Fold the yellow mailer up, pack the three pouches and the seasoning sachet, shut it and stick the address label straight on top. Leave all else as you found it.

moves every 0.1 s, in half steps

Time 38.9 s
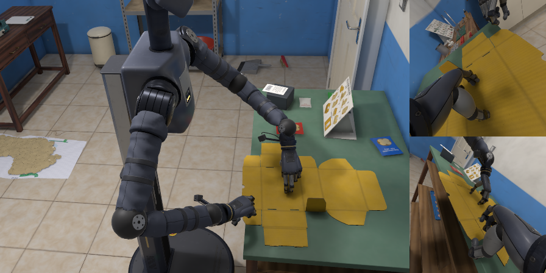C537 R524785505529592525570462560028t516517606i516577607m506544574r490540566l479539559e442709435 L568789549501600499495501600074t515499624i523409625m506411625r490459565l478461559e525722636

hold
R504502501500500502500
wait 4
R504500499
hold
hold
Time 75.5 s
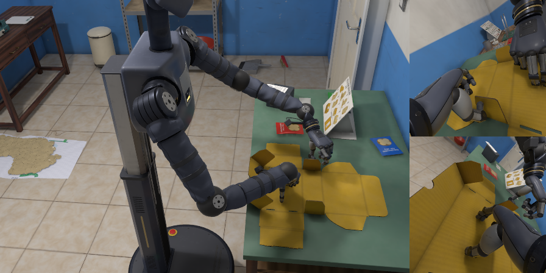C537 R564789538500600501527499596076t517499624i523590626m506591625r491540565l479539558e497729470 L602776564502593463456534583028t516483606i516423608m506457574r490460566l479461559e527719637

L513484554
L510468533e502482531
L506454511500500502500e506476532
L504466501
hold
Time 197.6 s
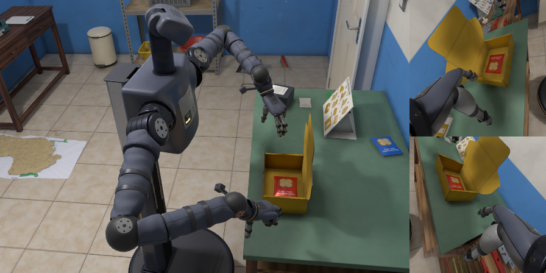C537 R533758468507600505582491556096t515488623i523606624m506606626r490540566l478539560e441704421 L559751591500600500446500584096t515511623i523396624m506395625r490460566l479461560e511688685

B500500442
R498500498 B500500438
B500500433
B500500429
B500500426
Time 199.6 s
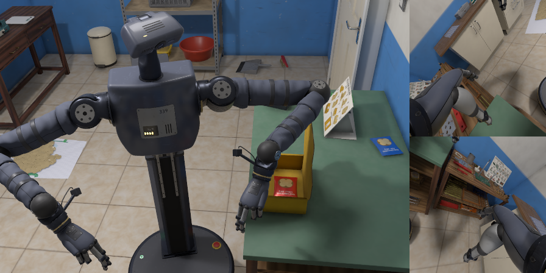C537 R400758444508600496585491448096t515488623i523606624m506606626r490540566l478539560e319704508 L523751471500600500554500584096t515511623i523396624m506395625r490460566l479461560e589688554

B500500444
R502500498 B500500449
B500500455
B500500461
B500500468
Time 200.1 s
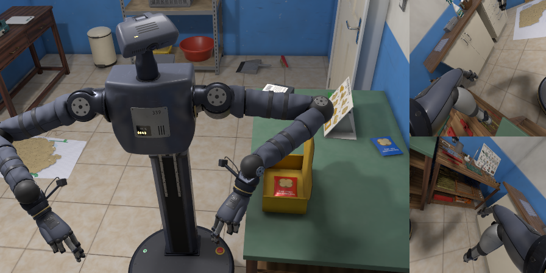C537 R381759454507600495575491434096t515488623i523606624m506606626r490540566l478539560e312704532 L506751460500600500568500573096t515511623i523396624m506395625r490460566l479461560e585688528

B500500474
B500500481
L502500500 B500500488
R502498498
L502500502 B496500499
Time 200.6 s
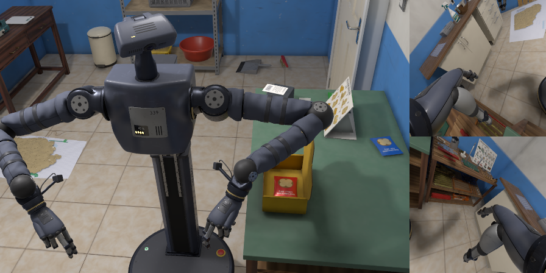C537 R376758457506600494571491430096t515488623i523606624m506606626r490540566l478539560e311704541 L501751457500600500571500570096t515511623i523396624m506395625r490460566l479461560e583688519

R502500500 B487500500
B477500501
B467500501
B458500501
L501498504 B450500501
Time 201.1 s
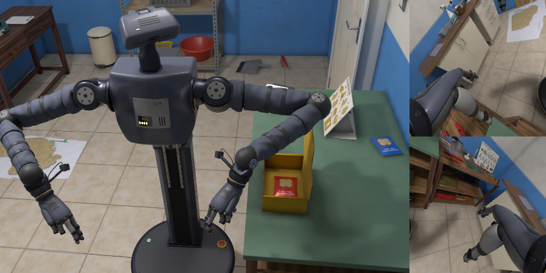C537 R378759474506600494571492431096t515488623i523606624m506606626r490540566l478539560e312705555 L503751474500600500571499570096t515511623i523396624m506395625r490460566l479461560e584688533

B444500501
B439500500
B435500500
B433500501
B432500501
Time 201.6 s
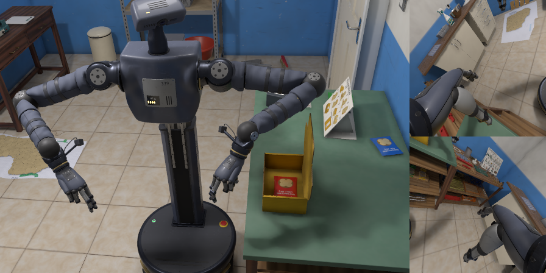C537 R381758508506600494572491431096t515488623i523606624m506606626r490540566l478539560e315704588 L507751508500600500571500570096t515511623i523396624m506395625r490460566l479461560e588688567

B433500500
B435500500
B439500500
B444500501
B451500501
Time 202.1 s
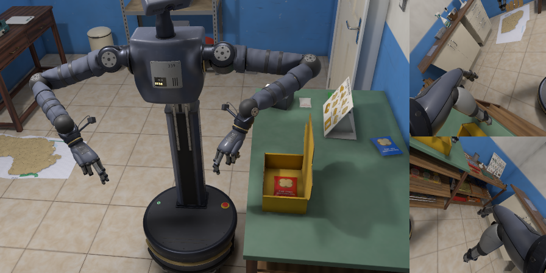C537 R385758541506600494572491431096t515488623i523606624m506606626r490540566l478539560e319704622 L510751542500600500571500570096t515511623i523396624m506395625r490460566l479461560e591688601

B459500500
B468500500
B478500500
B488500500
hold
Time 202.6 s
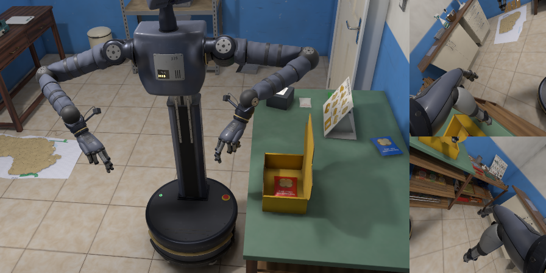C537 R386758554506600494572491431096t515488623i523606624m506606626r490540566l478539560e320704637 L511751555500600500571500570096t515511623i523396624m506395625r490460566l479461560e592688617

hold
hold
hold
hold
hold
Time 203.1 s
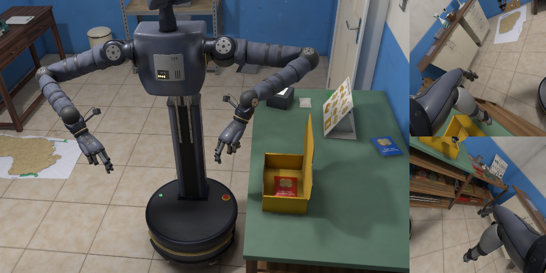C537 R386758554506600494572491431096t515488623i523606624m506606626r490540566l478539560e320704637 L511751554500600500571500570096t515511623i523396624m506395625r490460566l479461560e592688617

hold
hold
hold
hold
hold
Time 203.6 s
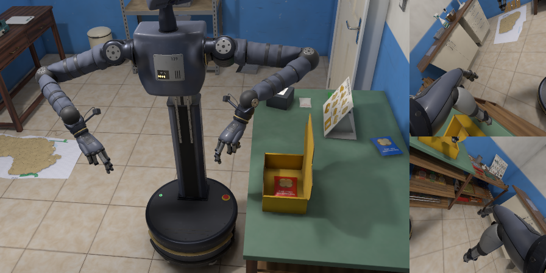C537 R386758554506600494572491431096t515488623i523606624m506606626r490540566l478539560e320704637 L511751554500600500571500570096t515511623i523396624m506395625r490460566l479461560e592688617

hold
hold
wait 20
R500508500e500508500 L500508500e500508500
R500524500e500524500 L500524500e500524500
R500538500e500538500 L500538500e500538500
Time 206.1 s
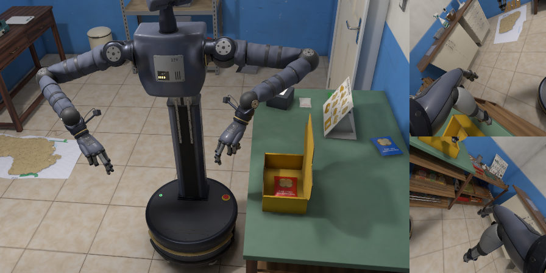C537 R386761554506600494572491431096t515488623i523606624m506606626r490540566l478539560e320707637 L511753554500600500571500570096t515511623i523396624m506395625r490460566l479461560e592690617

R500542500e500542500 L500542500e500542500
R500536500e500538500 L500536500e500538500
R500522500e500524500 L500522500e500524500
hold
hold
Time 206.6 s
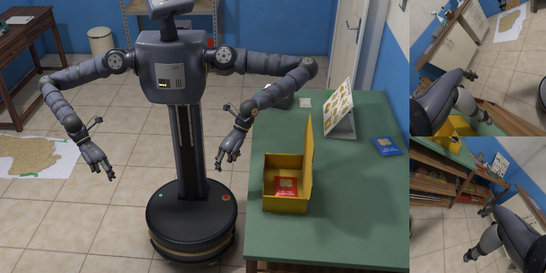C537 R386768554506600494572491431096t515488623i523606624m506606626r490540566l478539560e320715637 L511761554500600500571500570096t515511623i523396624m506395625r490460566l479461560e592698617

hold
hold
hold
hold
L544498503505502495500t500501500i500498500m501499501
L589498502511502488500
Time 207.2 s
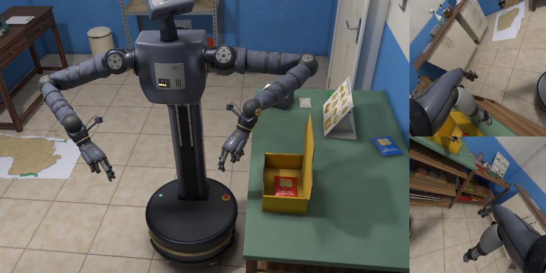C537 R386769554506600494572491431096t515488623i523606624m506606626r490540566l478539560e320714637 L518761554503600503572496570096t515512623i524394624m506394625r490460566l479461560e593696619

L610496502513502486500m500499500
L607496508515504487500
L602496521513500486500
L596496538513494488500
L583496560508486491500
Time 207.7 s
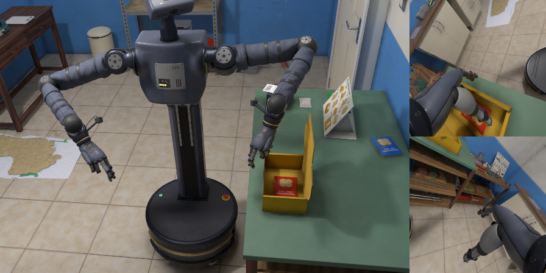C537 R386769554506600494572491431096t515488623i523606624m506606626r490540566l478539560e320714637 L546760561514598515569480570096t515512623i524394624m506394625r490460566l479461560e594683633

L569494580505478495500e483430590
L558492592502474498500
L552492593502472498500
L550496594502472498500
R500500500 L548500592502474498500
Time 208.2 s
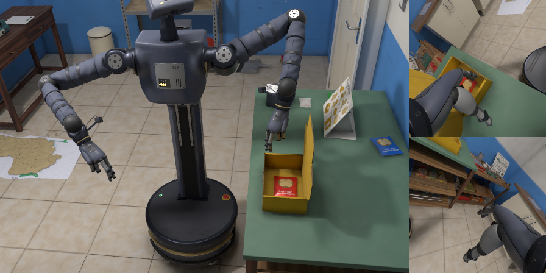C537 R386769554506600494572491431096t515488623i523606624m506606626r490540566l478539560e320714637 L561758586512597520549477584096t515512623i524394624m506393625r490460566l479461560e585664658

L544506583507472497500
L538512573511468498500
L532518564513466499500
L529520557515466497500
L529522555515466497500e486476499
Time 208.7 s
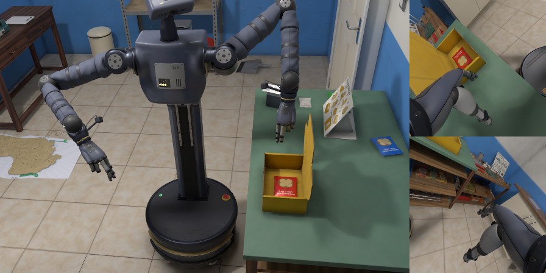C537 R386768554506600494572491431096t515488623i523606624m506606626r490540566l478539560e320714637 L570762605506594532521467592096t515512623i524394624m506393625r490460566l479461560e576654668

L530522553515464497500e489482496
L533522546513464497500
L539518537513466497500
L551514529507466495500
L563512519501464494500
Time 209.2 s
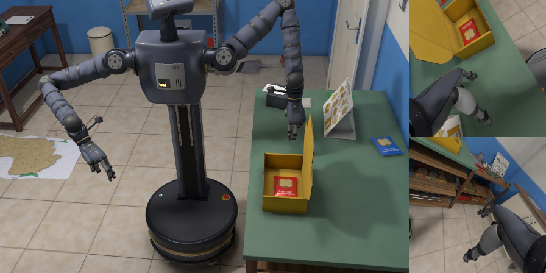C537 R386768554506600494572491431096t515488623i523606624m506606626r490540566l478539560e320715637 L581767616496591541489458590096t515512623i524394624m506393625r490460566l479461560e574650666

L578506506495464495500
L589500492491466494500
L595496483489466492500
L597496477489464492500
L599496476489464492500
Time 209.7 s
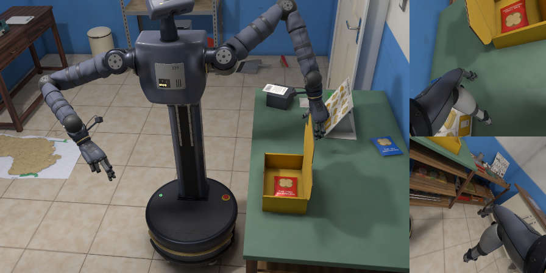C537 R386768554506600494572491431096t515488623i523606624m506606626r490540566l478539560e320715637 L606767612488594531457467584096t515512623i524394624m506393625r490460566l479461560e577654666

L599494478489464492500
L598494480489464492500
L597494477489466492500
L597496477489466492500
L597496477489464492500
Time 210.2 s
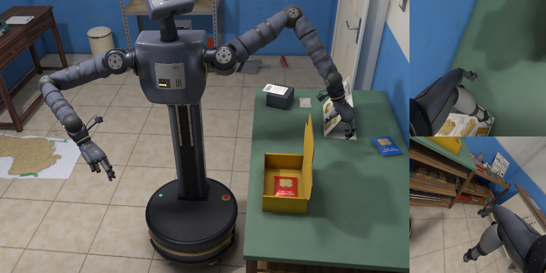C537 R386768554506600494572491431096t515488623i523606624m506606626r490540566l478539560e320715637 L632766606487598517429478567096t515512623i524394624m506393625r490460566l479461560e582661661

L596496479489464492500
L596498481489464492500
L593502487491464492500
L588508492494464491500
L578512496496464491500
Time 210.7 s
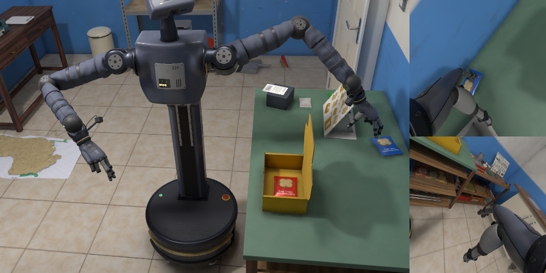C537 R386768554506600494572491431096t515488623i523606624m506606626r490540566l478539560e320715637 L657767601489599505409488541096t515512623i524394624m506393625r490460566l479461560e589669651

L569516500498464489500
L566518506498464489500
L565522510498464489500
L565524512500462490500
L565524510500462490500
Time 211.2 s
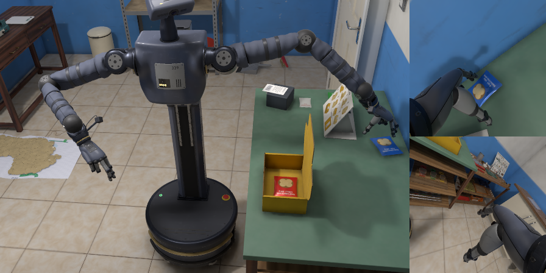C537 R386768554506600494572491431096t515488623i523606624m506606626r490540566l478539560e320715637 L676772603497600501400497507096t515512623i524394624m506393625r490460566l479461560e593678637

L565524510500462490500
L561524511500466492500
L538514506501480494500
hold
L502500502500498498500
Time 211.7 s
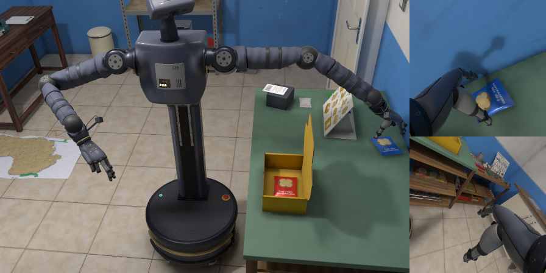C537 R386768554506600494572492431096t515488623i523606624m506606626r490540566l478539560e320715637 L686776604501600500401501488096t515512623i524394624m506393625r490460566l479461560e594691628

hold
hold
hold
hold
hold
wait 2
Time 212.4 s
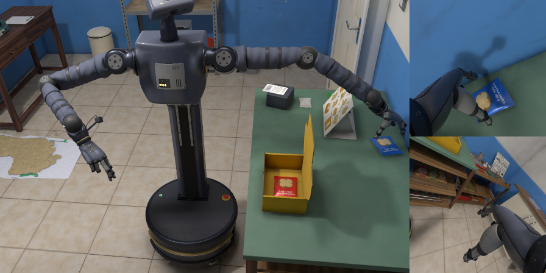C537 R386768554506600494572491431096t515488623i523606624m506606626r490540566l478539560e320715637 L686776604502600500401502487096t515512623i524394624m506393625r490460566l479461560e594691627

hold
hold
hold
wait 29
L500534500
L502564498
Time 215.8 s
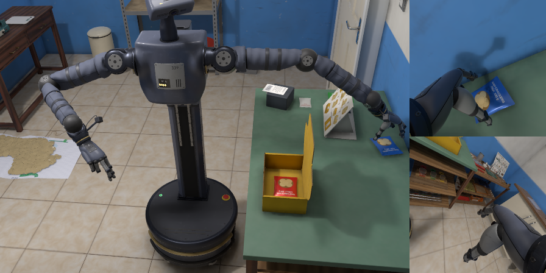C537 R386768554506600494572491431096t515488623i523606624m506606626r490540566l478539560e320715637 L686781604502600500401502487096t515512623i524394624m506393625r490460566l479461560e594693626

L501560494
L502538498
L502522502
L500514502t500494501i500504501m500505500
L498510500i500505501
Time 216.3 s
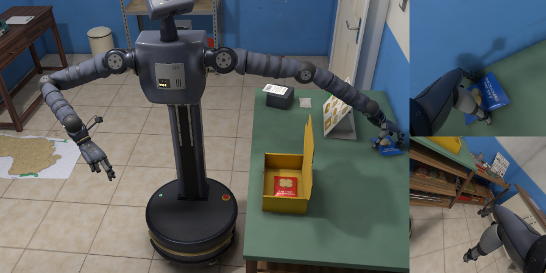C537 R386768554506600494572491431096t515488623i523606624m506606626r490540566l478539560e320715637 L686789604502600500401502487096t515509624i523397625m506396625r490460566l479461560e593704621

L500508500t500493501i500507501m500506500
Li500506500m500506500
Lt500501501i500501500m500506500
Li500501500m500501500
Lt500492503i500505501m500504501r500500499l500500499
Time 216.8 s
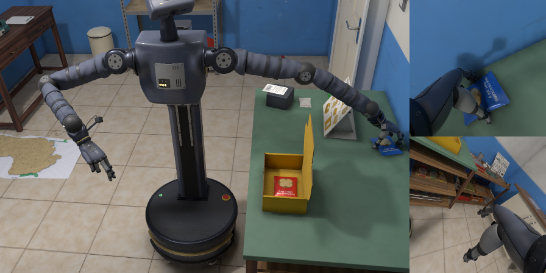C537 R386768554506600494572491431096t515488623i523606624m506606626r490540566l478539560e320715637 L686790604502600500401502487093t515509624i523401625m506401625r490460566l479461560e592705621

Lt500482504i500510502m500508501r500500497l500500497
Lt501475504i500512502m500511501
Lr500500497l501500497
L500502498t501477503m500511500r500500497
Lr500500497l501499498
